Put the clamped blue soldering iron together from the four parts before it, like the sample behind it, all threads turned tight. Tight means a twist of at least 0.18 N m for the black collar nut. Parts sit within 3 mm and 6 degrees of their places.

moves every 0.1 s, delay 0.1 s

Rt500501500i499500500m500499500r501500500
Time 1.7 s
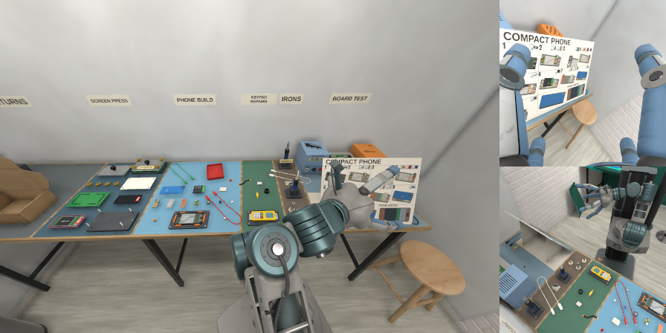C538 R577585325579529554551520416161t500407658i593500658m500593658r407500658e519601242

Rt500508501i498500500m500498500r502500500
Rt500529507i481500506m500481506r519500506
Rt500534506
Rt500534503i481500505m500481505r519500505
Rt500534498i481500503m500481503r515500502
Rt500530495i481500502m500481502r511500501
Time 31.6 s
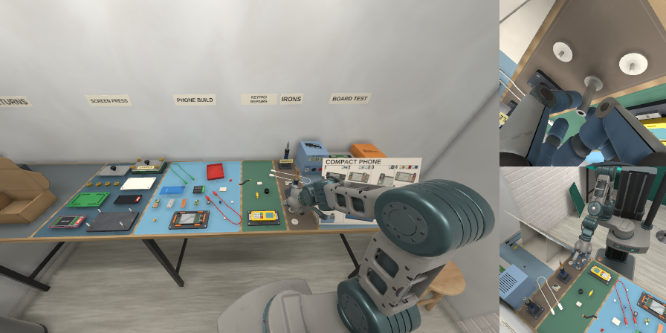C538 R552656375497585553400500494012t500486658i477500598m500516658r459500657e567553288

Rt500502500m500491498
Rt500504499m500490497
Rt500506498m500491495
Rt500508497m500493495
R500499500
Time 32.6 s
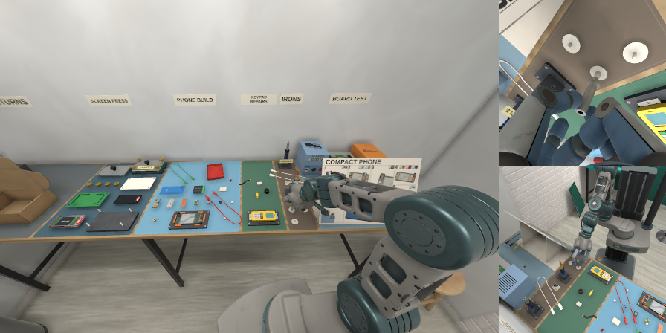C538 R552647375497585553400500495010t500487658i477500598m500515658r459500657e568552282

R502440510500503500500
R504440516500504500500
R505442523500505500500
R507449532500505500500
R509459539500504500500
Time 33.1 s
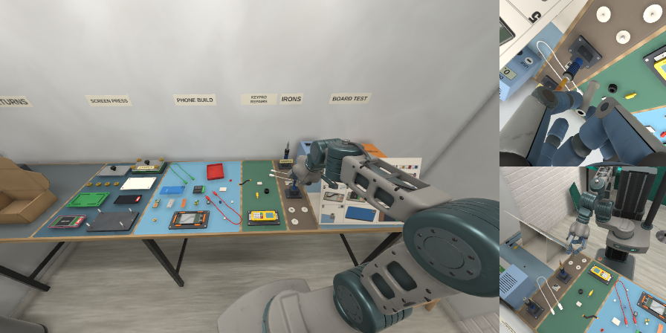C538 R554616382501585553400500502010t500487658i477500598m500515658r459500657e570552278

R510477542500504500500
R509494539500504500500
R506510526501503499500
R503519512501503499500
R501521502
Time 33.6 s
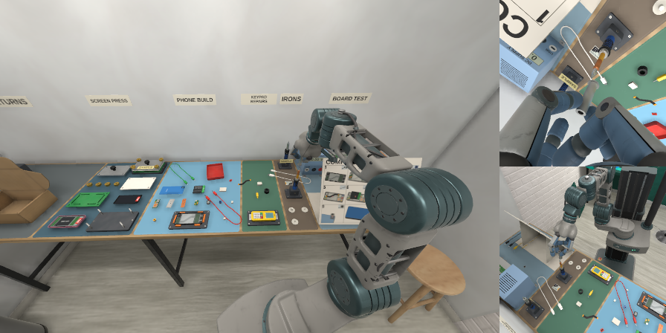C538 R559607400504585552400500508010t500487658i477500598m500515658r459500657e566552295

R499519500
R500511500
hold
hold
hold
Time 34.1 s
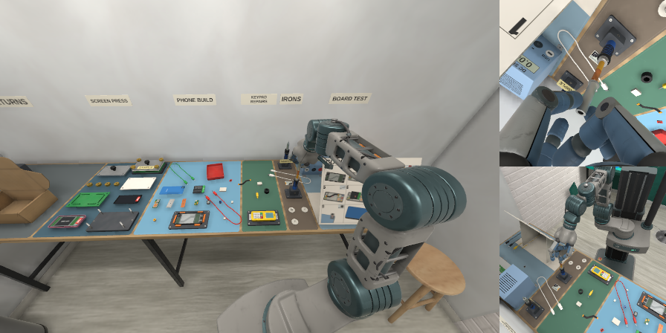C538 R559614401505585552400500510010t500487658i477500598m500515658r459500657e566553296

hold
R502501500
R502502500
R502503500
R500503500
R500504500
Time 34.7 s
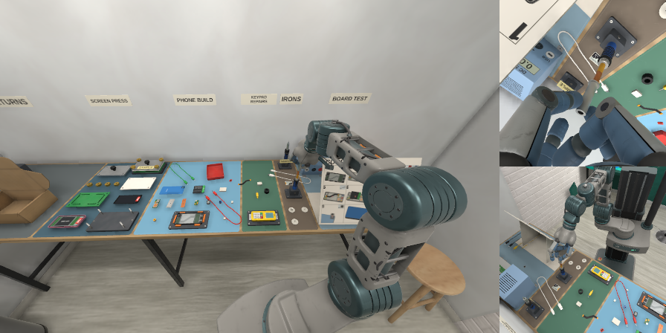C538 R560615401505585552400500510010t500487658i477500598m500515658r459500657e566553296

R499505500
R500506500
R500506500
R500505500
R499504500
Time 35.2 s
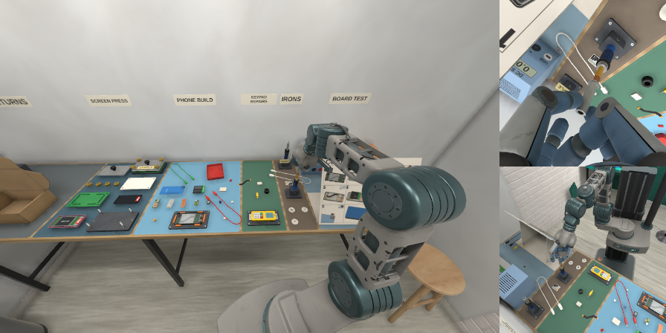C538 R560618401505585552401500510010t500487658i477500598m500515658r459500657e566553296

R500505500
R500505500
R500505500
R500505500
R500505500
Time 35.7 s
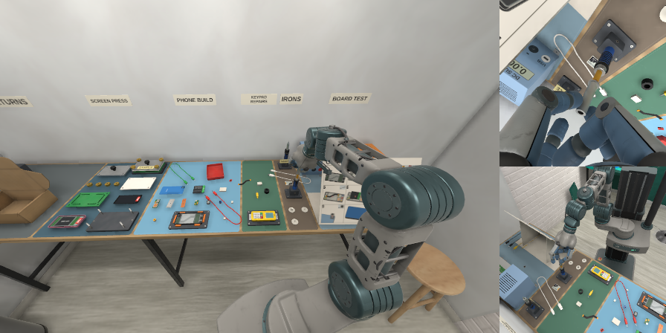C538 R560620401505585552400500510010t500487658i477500598m500515658r459500657e566553297

R500505500
R500505500
R500506499
R500507499
R500508500
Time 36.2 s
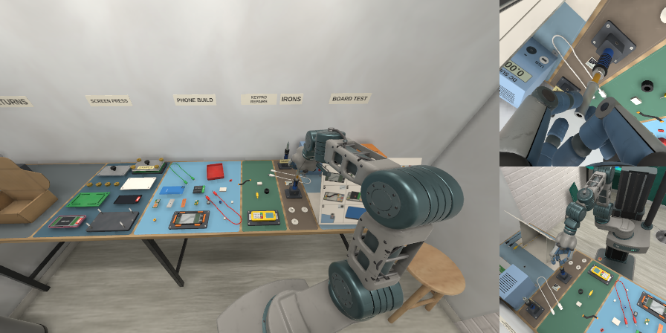C538 R560623401505585553400500510009t500487658i477500598m500515658r459500657e566553297

R500508500
R500507500
R500505500
R500505500
R500505500
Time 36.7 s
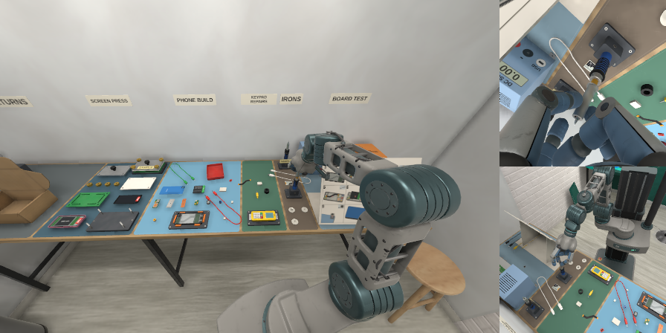C538 R560626401505585552400500510009t500487658i477500598m500515658r459500657e566553298

R500504500
hold
hold
hold
hold
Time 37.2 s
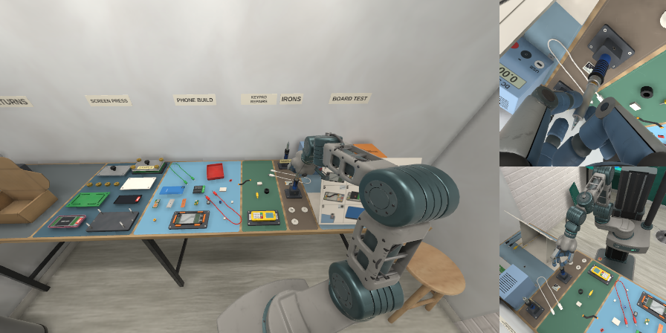C538 R560627401505585552400500510009t500487658i477500598m500515658r459500657e566553298

hold
hold
hold
hold
hold
Rt500490498m500507500
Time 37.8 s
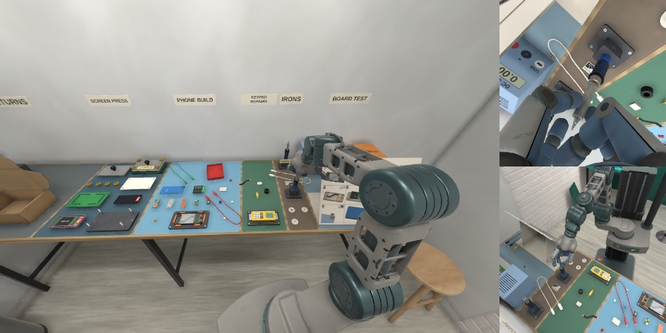C538 R560627401505585552400500510009t500487658i477500598m500515658r459500657e566553298

hold
Rt500490498m500507500
Rt500488500m500507499
Rt500494501m500506500
Rt500498501
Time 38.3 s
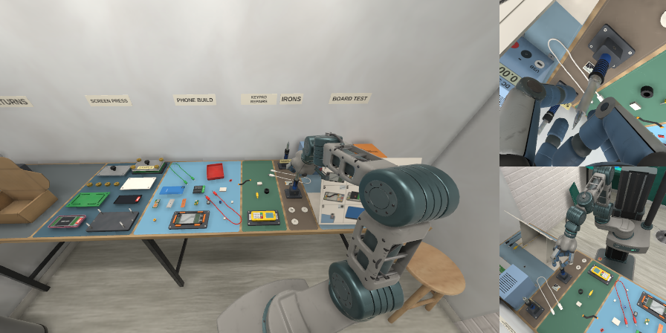C538 R560627401505585552400500510032t500473656i477500598m500523657r459500657e566553298

Rt500502501
Rm500501500
hold
Rt500501500
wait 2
R500491500
R499480500500501501500
R494468501498502501500
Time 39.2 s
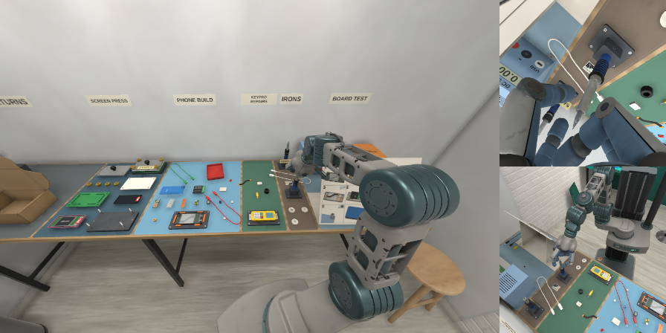C538 R560626401505585553400500510034t500474657i477500598m500526658r459500657e566553298

R485461503495503501500e494502510
R468469506491505502500e486505526
R453486507489506503500
R447509509488507503500
R451527509487508503500
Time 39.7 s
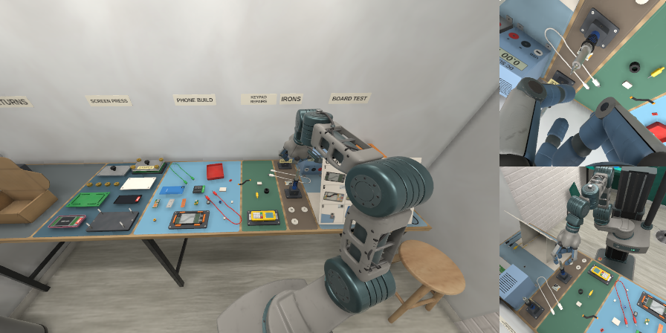C538 R548611403505590543401498517034t500474657i477500598m500526658r459500657e560554306

R460539507486509503500
R467545506486509504500
R475546505487508504500
R484545504487508504500
R490540502488507504500e497522528
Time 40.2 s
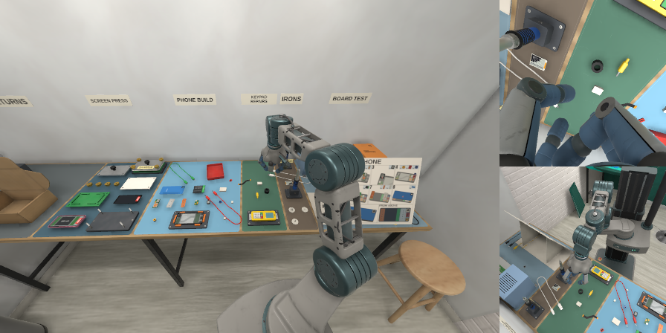C538 R527631406504598518406498533034t500474657i477500598m500526658r459500657e548561327

R495533502490507504500e501520523
R499525500493505503500
R499519501495503502500
R499510501
R500503500
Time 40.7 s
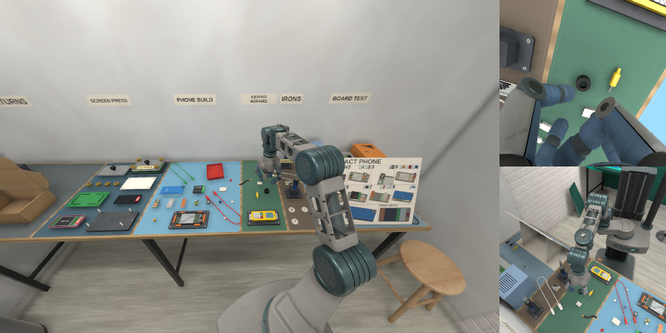C538 R524648406500600501410500543034t500474657i477500598m500526658r459500657e547569339

hold
hold
R501507500t500496500i513500530m500504500r511500500
R501515499i546500556
R501521499
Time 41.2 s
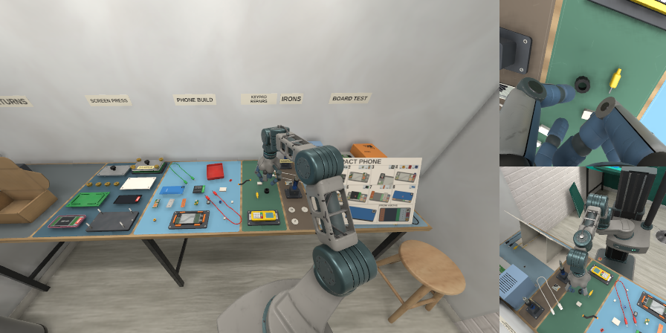C538 R524650406500600500410500543035t500473657i478500603m500527658r460500657e547570339

R500524498i542500533
R500523499i525500513r502500500
R500520499i513500506
R500515500
R500510500i502500501
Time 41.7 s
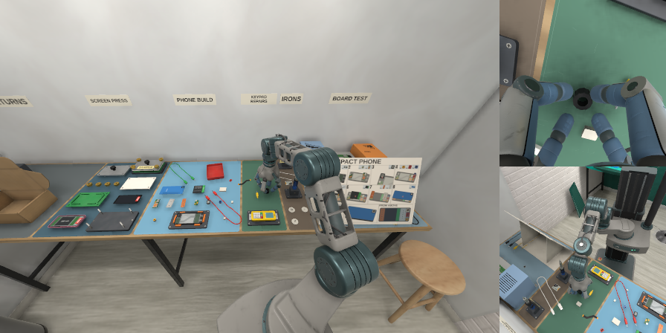C538 R524661406500600500410500543041t500470657i528500657m500530658r470500657e547573341

R501505500
hold
R500500500
hold
Rt500506500i494500500m500494500r506500500
R500500500t500503499i498500499m500497499r502500499
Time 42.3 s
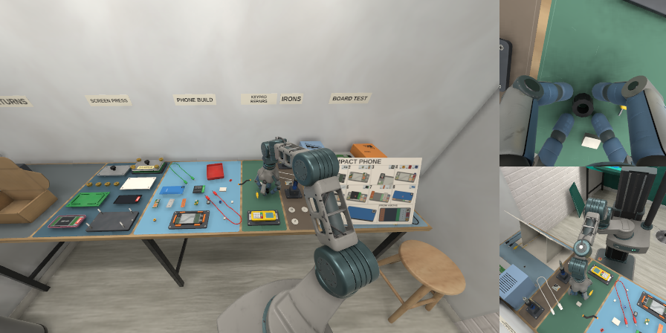C538 R525664406500600500410500543041t500470657i530500657m500530658r470500657e547573342

Rt500507497i489500496m500489496r510500496
Rt500505500i495500500m500495500r504500500
Rt500502501i497500501m500497501r502500501
Rt500501502i499500502m500499502r500500502
Rt500504501i497500501m500497501r503500501
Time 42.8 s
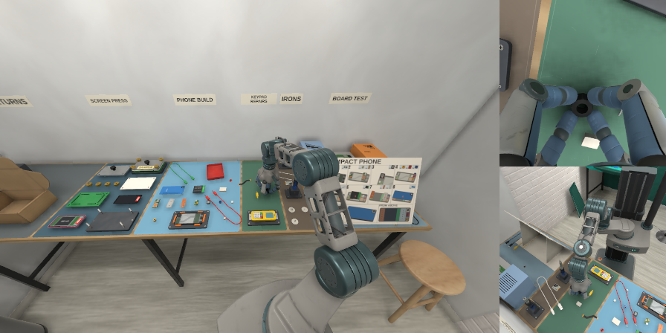C538 R525664406500600500410500543026t500477657i522500657m500522657r477500656e546573342

Rt500504500
Rt500502499i497500499m500497499r502500499
Rt500507496i488500494m500487494r511500495
Rt500512493i481500489m500480489r518500490
Ri481500490m500480489r518500490
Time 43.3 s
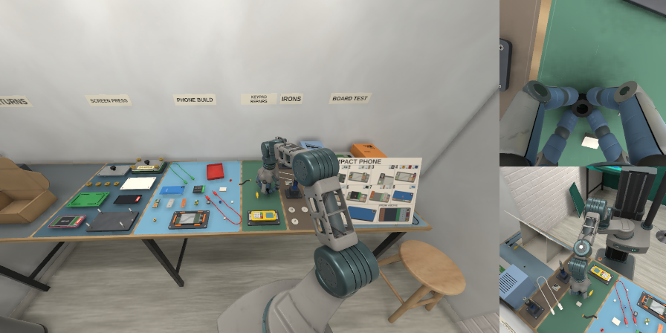C538 R525664406500600500410500543022t500479657i520500657m500520658r479500657e546573342

Rt500514493i479500488m500478487r521500488
Rt500514493i478500487m500477486r522500488
hold
hold
R500499500
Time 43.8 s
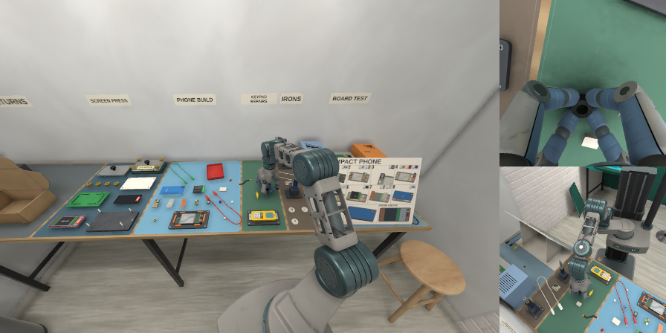C538 R525664406500600500410500543019t500481656i519500656m500519657r480500656e546573342

R500491500
R500480500
R501466500500499500500
R503454500500498500500
R506446499501496500500e506487487
